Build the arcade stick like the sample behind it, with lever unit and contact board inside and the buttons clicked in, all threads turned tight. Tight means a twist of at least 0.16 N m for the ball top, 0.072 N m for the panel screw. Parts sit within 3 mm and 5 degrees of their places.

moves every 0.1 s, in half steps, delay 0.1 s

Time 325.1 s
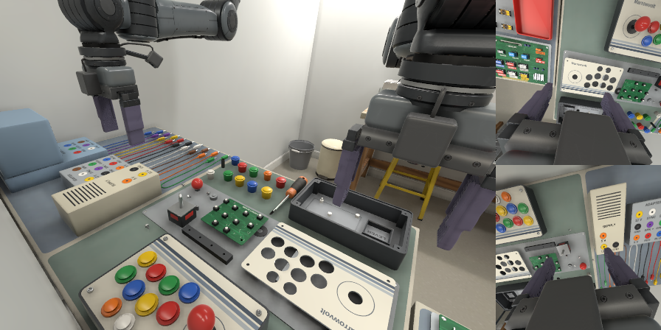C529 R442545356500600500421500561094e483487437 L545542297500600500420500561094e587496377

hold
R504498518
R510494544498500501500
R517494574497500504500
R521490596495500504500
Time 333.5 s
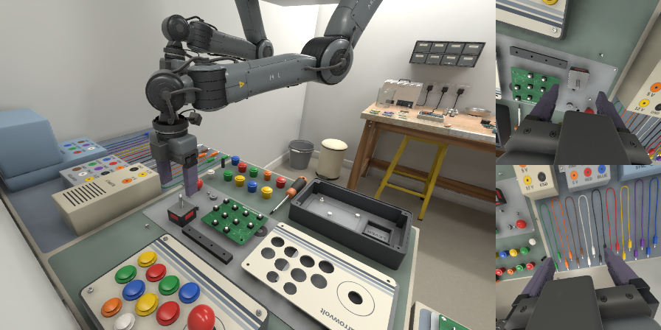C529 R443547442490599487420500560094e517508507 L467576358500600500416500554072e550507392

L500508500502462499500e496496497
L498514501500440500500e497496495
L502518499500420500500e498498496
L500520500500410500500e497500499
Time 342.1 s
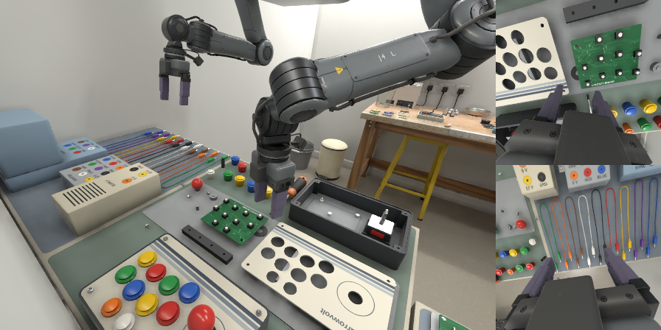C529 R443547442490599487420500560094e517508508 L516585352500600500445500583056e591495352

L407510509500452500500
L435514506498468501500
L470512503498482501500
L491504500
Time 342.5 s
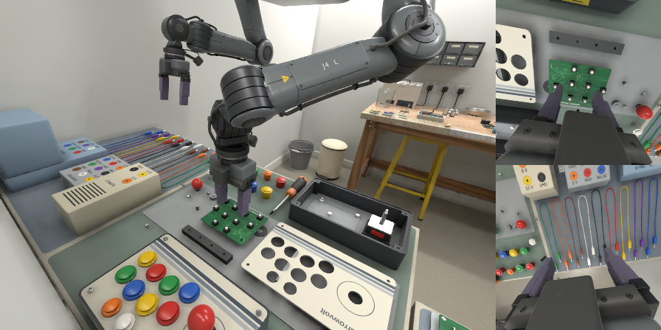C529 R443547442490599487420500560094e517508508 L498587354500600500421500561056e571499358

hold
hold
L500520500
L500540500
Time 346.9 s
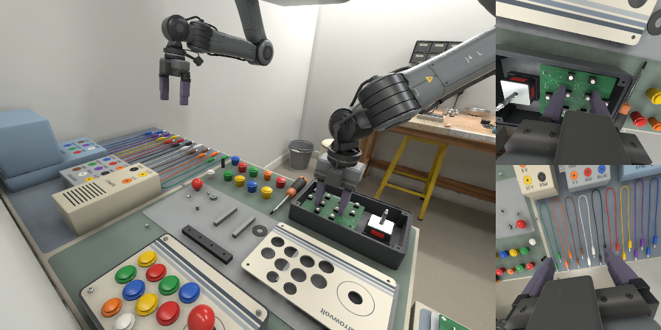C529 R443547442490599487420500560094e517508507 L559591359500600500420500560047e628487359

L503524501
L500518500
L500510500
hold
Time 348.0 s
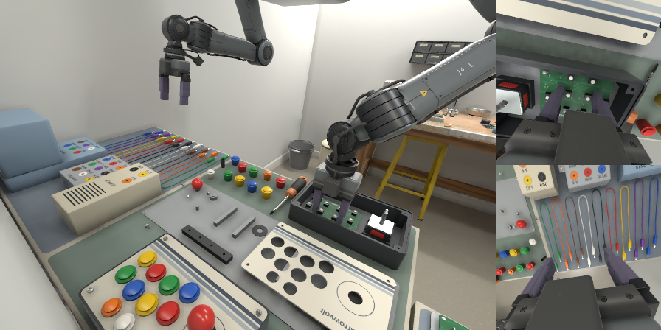C529 R443547442490599487420500560094e517508507 L560596360500600500420500560056e627489360

L500480500
L499448498
L489434476504510498493
L470442441510526493500
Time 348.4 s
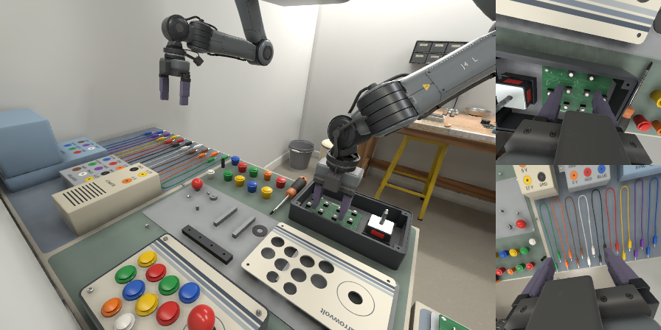C529 R443547442490599487420500560094e517508507 L559591360500600500420500560056e628487359

L454466411512540488493
L446492395514550482500
L444508391513554481493e357500441
L442512390513552481500e341472435
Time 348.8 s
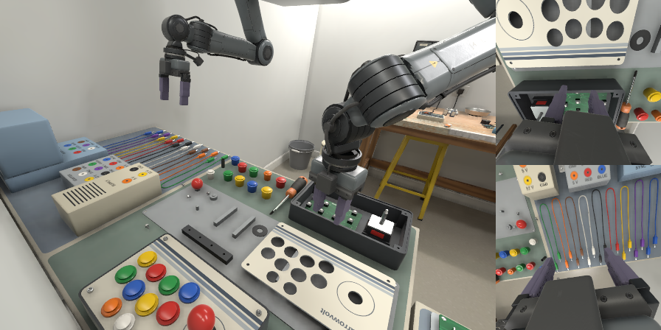C529 R443547442490599487420500560094e517508507 L551583342509599507440500580042e612488350

L450514398509546481500e347460448
L462516419504536485500e374472477
L481516451500522491500e420488495
L496510482
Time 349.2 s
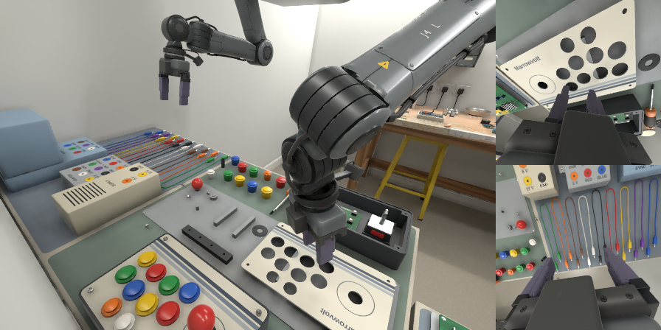C529 R443547442490599487420500560094e517508508 L540586321525597508471499596035e580482340

hold
hold
hold
hold
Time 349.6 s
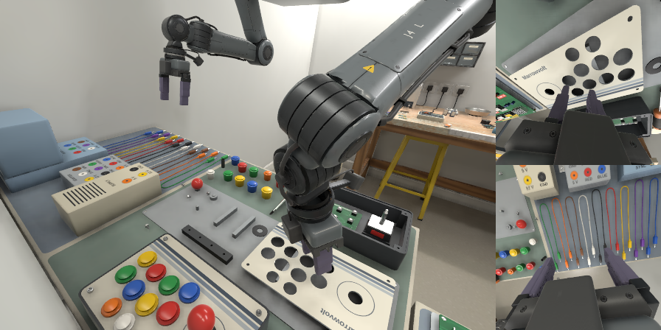C529 R443547442490599487420500560094e517508507 L540588319527596507474500597035e577482340

L500500500
L500508500
L500526500
L500532500
L498524501
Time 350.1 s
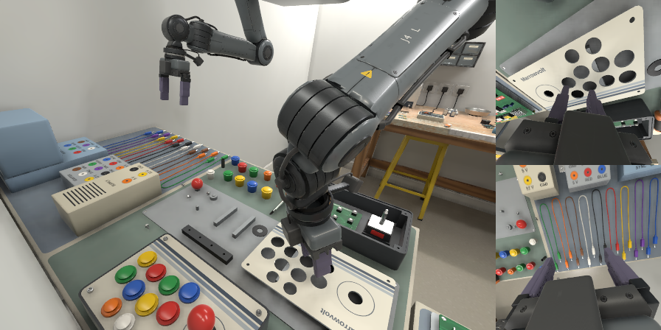C529 R443547442490599487420500560094e517508507 L540590319527596507474500597035e575483341

L498516501
L499512498
L497510499499500503500
L495506498498500510500
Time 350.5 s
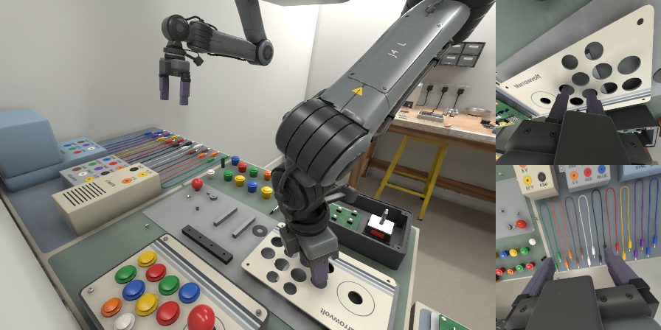C529 R443547442490599487420500560094e517508507 L540594319527596507474500597035e572484343

L497504499497500517500
L500504500493500523500
L500504500493500528500
L500502500493500528500
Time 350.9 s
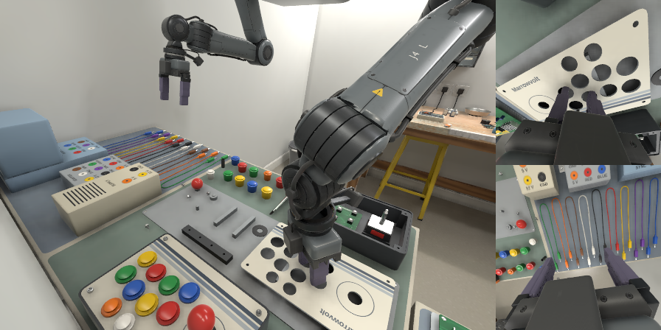C529 R443547442490599487420500560094e517508507 L539596318515599504474500597035e583485342

L500502500495500522500
L500504500
L500504500499500503500
hold
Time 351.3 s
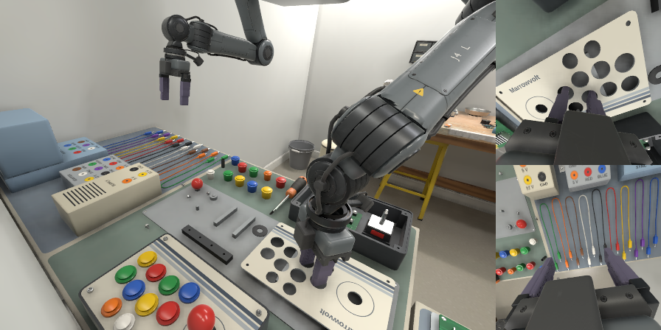C529 R444547442490599487420500560094e517508507 L539596318500600501474500597035e595484342

hold
L502500499500500500465
hold
hold
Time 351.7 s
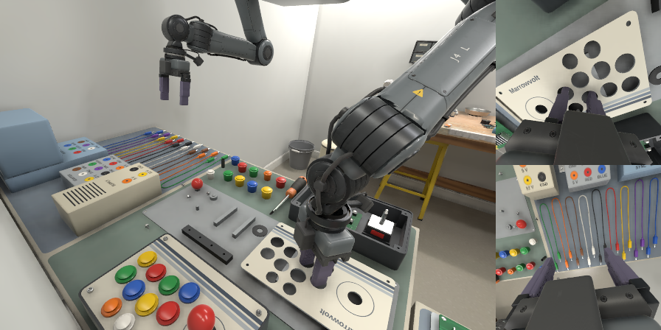C529 R443547442490599487420500560094e517508507 L539597318500600500474500597035e595484342

hold
hold
hold
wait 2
L506472508
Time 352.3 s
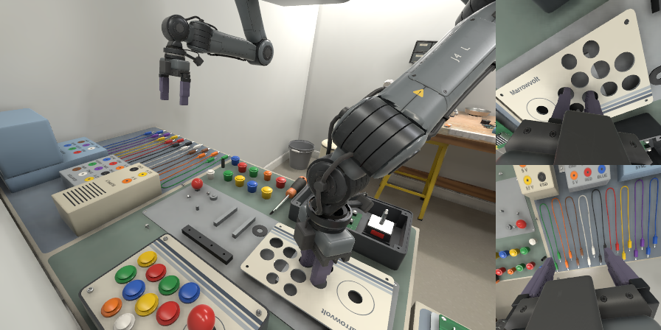C529 R443547442490599487420500560094e517508507 L539597318500600500474500597029e595484342

L516444519
L536434543
L555438569
L566446584
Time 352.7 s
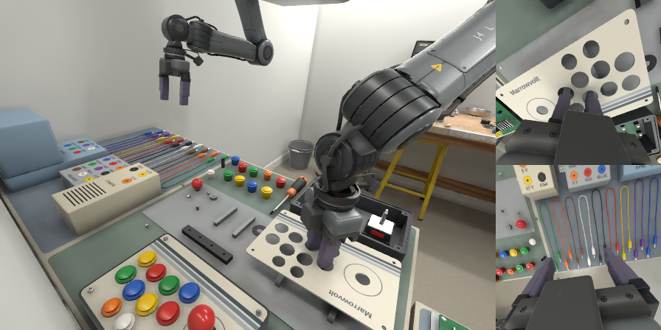C529 R443547442490599486420500560094e517508507 L543587323500600500474500597029e605480341

L568452588
L566454588e576456511
L568456588
L568468588
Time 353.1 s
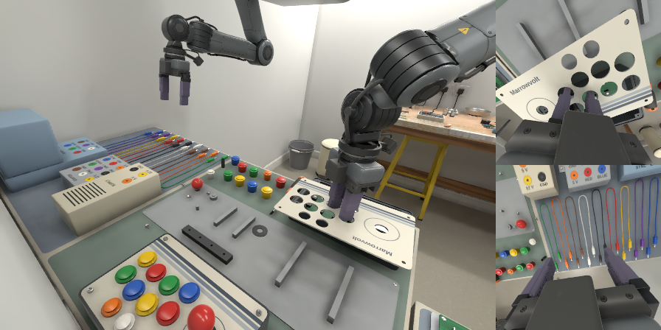C529 R443547442490599487420500560094e517508507 L557576342500600500474500597029e624472344

L562484584
L541516554
L516540521
L502532504
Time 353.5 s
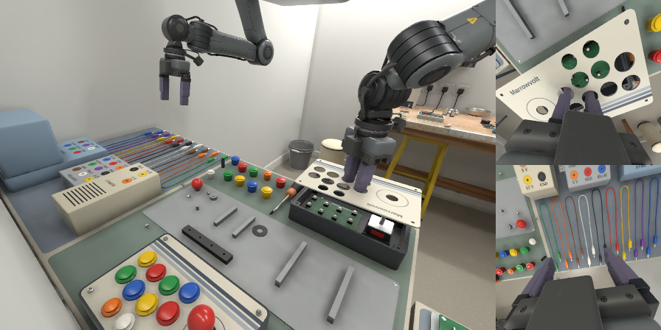C529 R444547442490599487420500560094e517508507 L570573359500600500474500597029e635466348

L500510500
hold
hold
hold
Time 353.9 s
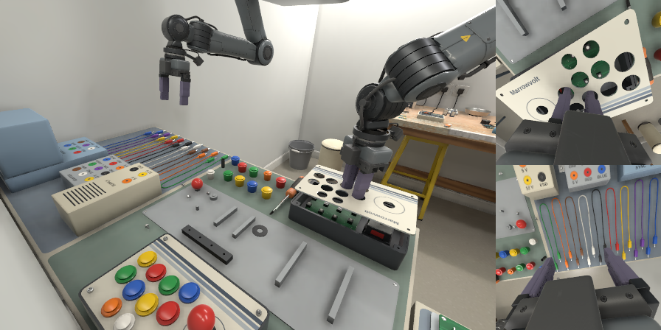C529 R443547442490599487420500560094e517508507 L570578359500600500474500597029e634468348

L499516498
L501534497497502499500
L501540497497504499500
L501536497497504499500
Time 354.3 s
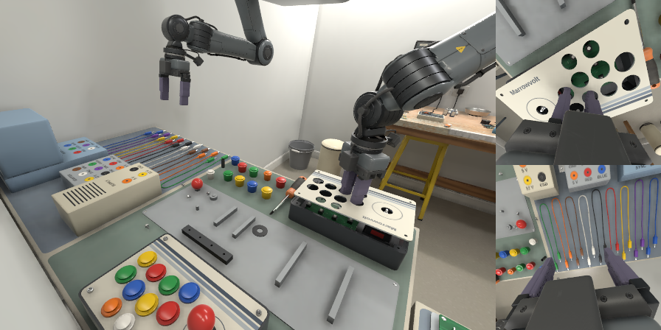C529 R443547442490599487420500560094e517508507 L571583359501600499475501597029e633470349

L499524498
L499514498
L500508500
L500504500
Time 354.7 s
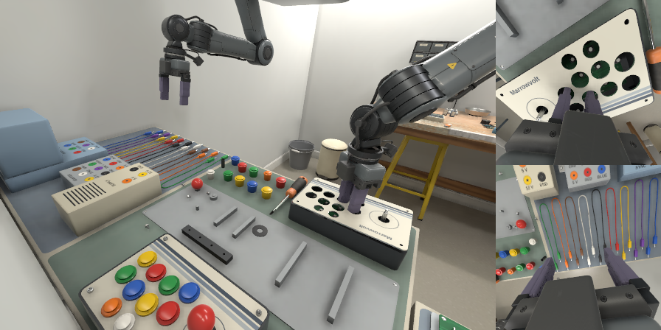C529 R443547442490599487420500560094e517508507 L570588359501600499477502597029e632473350

L501502502499500498500
L502500504
L501500506
L501500506
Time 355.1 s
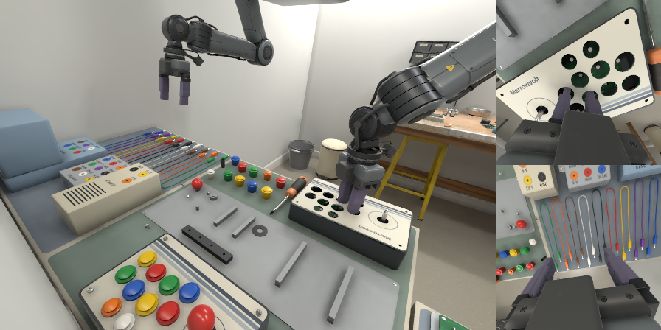C529 R443547442490599487420500560094e517508507 L570588359501600498476502597029e632474350

L500502504502500499500
hold
L499502503503500501500
hold
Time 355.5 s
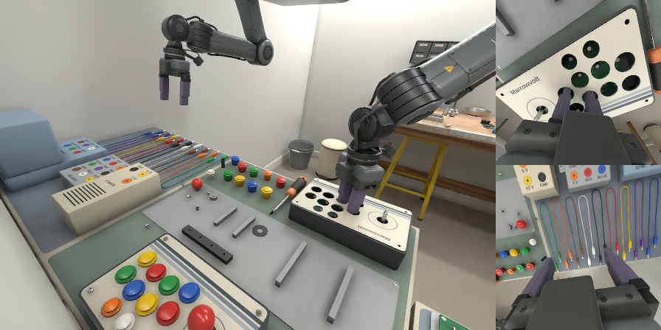C529 R443547442490599487420500560094e517508507 L570589359501600499477501597029e631474350

L499500503
L501500502503500501500
L500502500
hold
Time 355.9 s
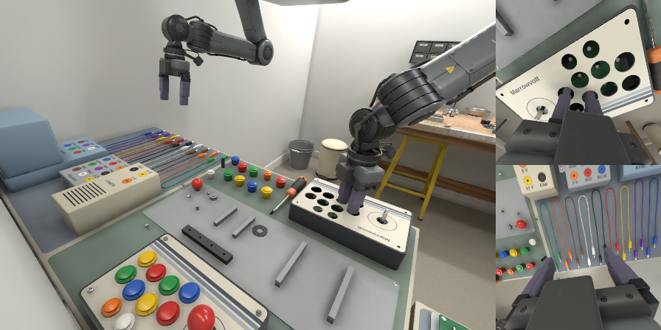C529 R443547442490599487420500560094e517508507 L570589359501600500477500597029e631474350

hold
L500498500500500500500
hold
hold
hold
L500500500500500500510
L500500500500500500505
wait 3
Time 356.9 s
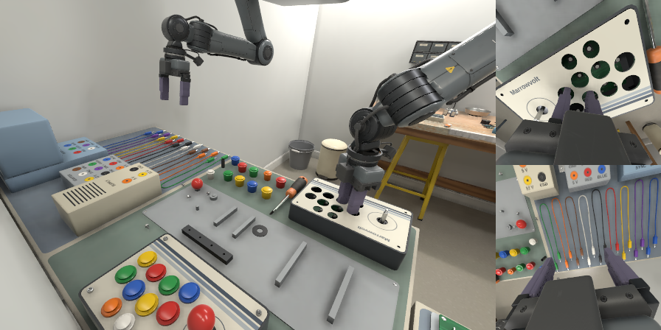C529 R443547442490599487420500560094e517508507 L570589359501600500477500597034e631474350

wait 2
L500494500
L500484500
L487476510500504500500
L472472529500510500500
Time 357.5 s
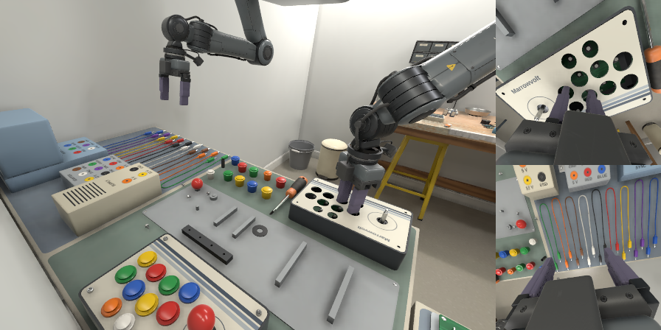C529 R443547442490599487420500560094e517508507 L570587360500600500477500597034e632473350

L446480554501518502500
L428492572500526500500
L416500584500528500500
L413502587500528500500
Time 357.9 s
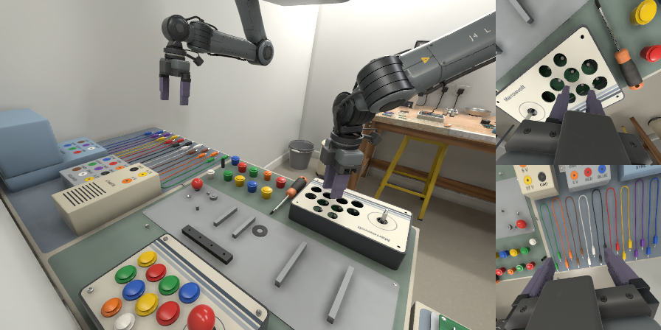C529 R444547442490599487420500560094e517508507 L560583370500600500490500599034e625480350

L417504586500530500500e406564516
L417504586500530500500e398560519
L416502584500530500500
L417502586500528500500
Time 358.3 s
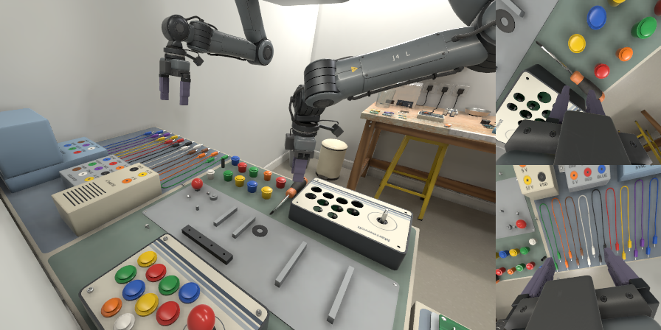C529 R443547442490599487420500560094e517508507 L541584389500600500512500599034e605494354

L417502586500528500500
L417502586500530500500
L417502586500530500500
L416504584500528500500e391514556
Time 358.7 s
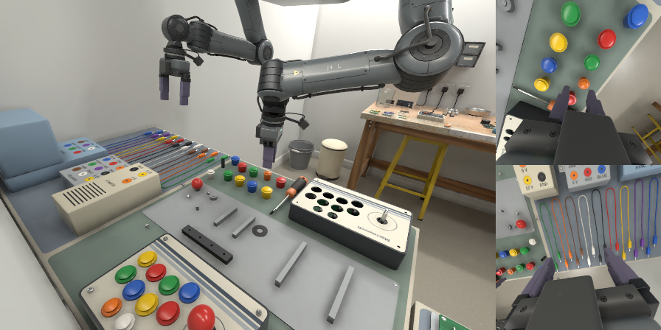C529 R443547442490599487420500560094e517508508 L522584408500600500534500594034e582504364

L417504583500528500500
L419502582500528500500
L433506569500524500500
L452510549500516500500
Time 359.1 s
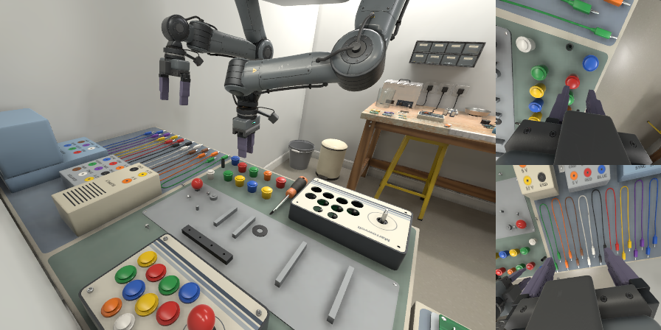C529 R443547442490599487420500560094e517508507 L504585426500600500554500584034e559506377

L476508524500508500500
L493502508
hold
L500500500
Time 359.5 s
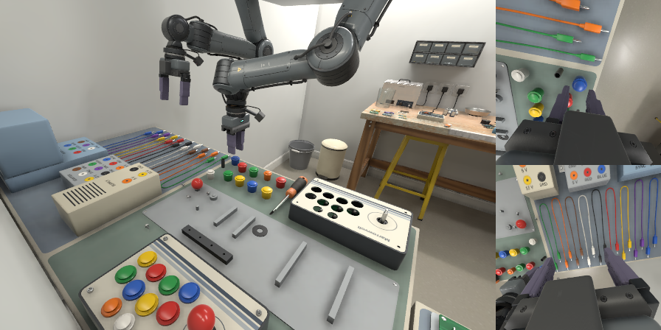C529 R443547442490599487420500560094e517508507 L497587433500600500560500580034e551505383

hold
L500512504
L501528506
L500532504
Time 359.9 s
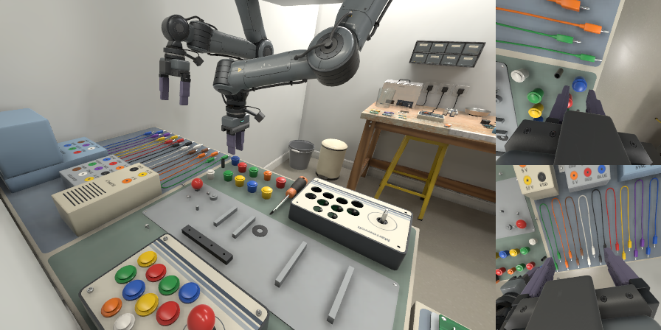C529 R443547442490599487420500560094e517508507 L497588433500600500560500580034e551505383

L499528503
L498518501
L500506500
hold
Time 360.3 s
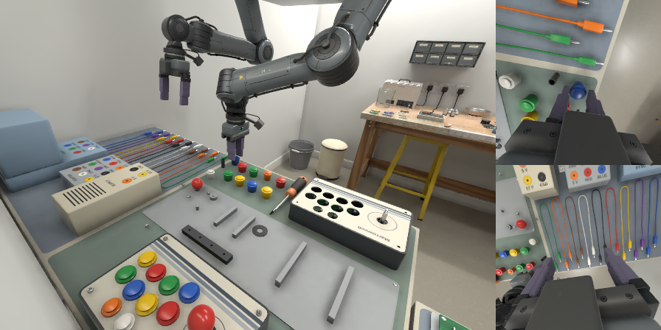C529 R443547442490599487420500560094e517508507 L497594434500600500560500580034e551505384

L502500499500500500466
L500500500
hold
hold
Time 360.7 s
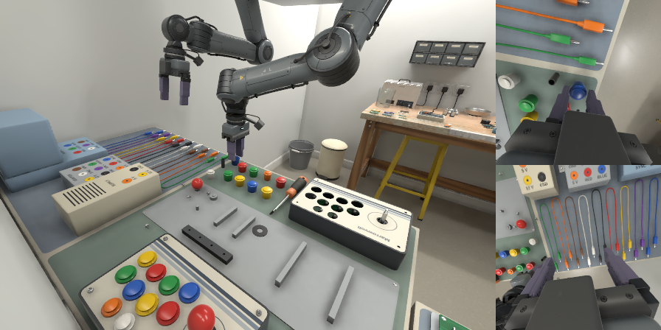C529 R443547442490599487420500560094e517508507 L497594434500600500560500580033e551505384

hold
hold
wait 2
L502470499
L506442495
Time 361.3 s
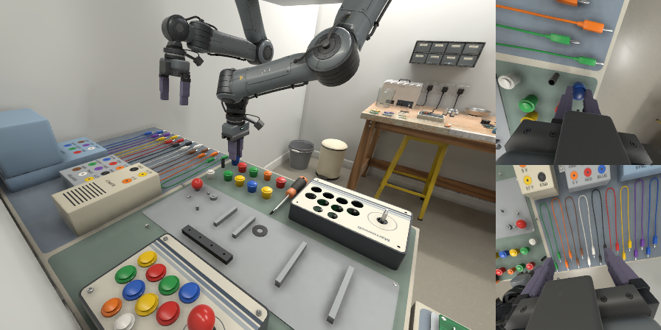C529 R443547442490599487420500560094e517508507 L497593434500600500560500580023e551505384

L528436471e521498470
L557446447500500500500e525482431
L576466427e527462397
L588486419e529446383
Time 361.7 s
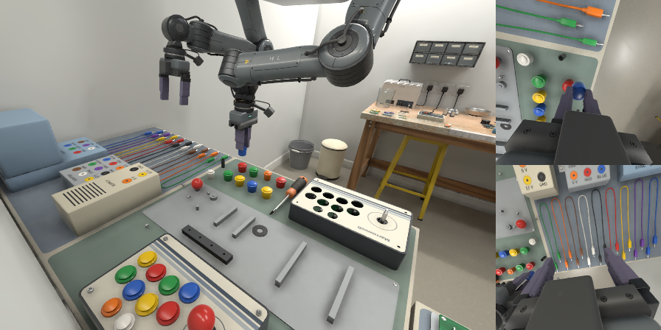C529 R443547442490599486420500560094e517508507 L505580427499600500560501580023e555504376

L591496417e548448391
L592498419e578460412
L592496419
L590496420
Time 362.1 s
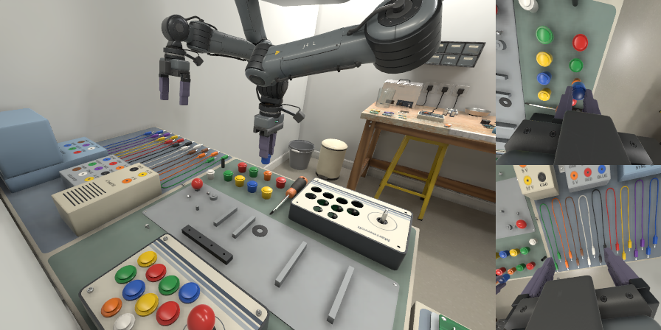C529 R443547442490599486420500560094e517508507 L525579409500600500560500580023e567494353

L590496418
L589496421
L589496421e614436464
L589496421
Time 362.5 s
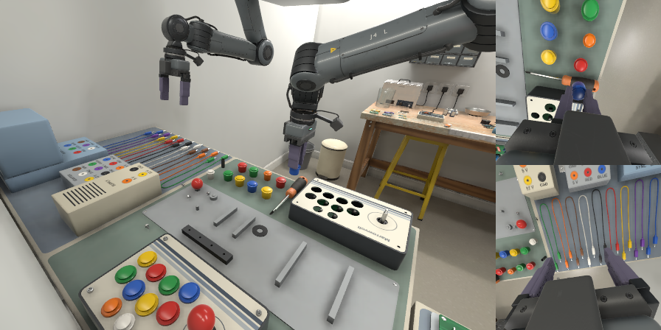C529 R443547442490599486420500560094e517508507 L545578391500600500560500580023e593484342

L589496421
L589498421
L587496422
L583496423
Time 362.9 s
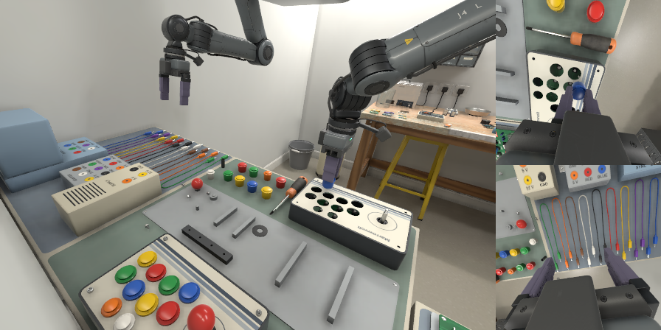C529 R443547442490599486420500560094e517508507 L565577374500600500560500580023e618469339

L568502437
L545508459
L522508481
hold
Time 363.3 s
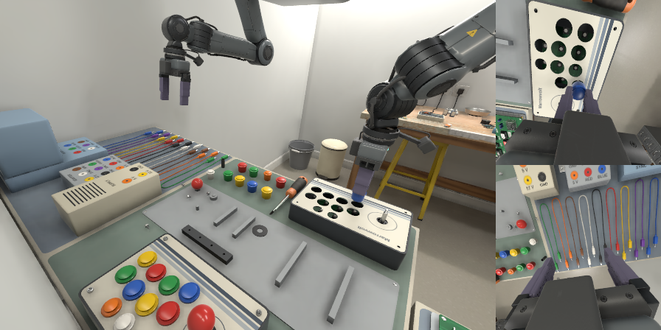C529 R443547442490599487420500560094e517508507 L578578362500600500560500580023e632458342

L500500500
hold
hold
L498516501e486506493
L498532501
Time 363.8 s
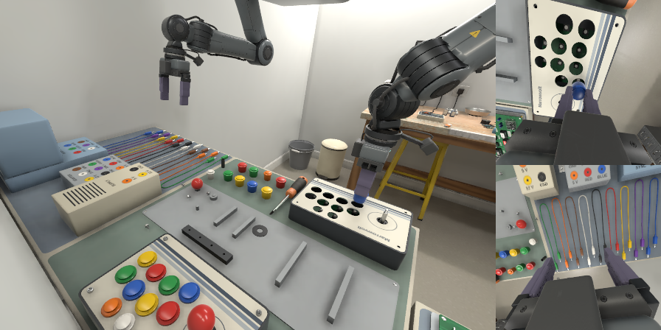C529 R443547442490599487420500560094e517508507 L578578362500600500560500580023e633458342

L498534501
L501530502
L503526501
L500522500
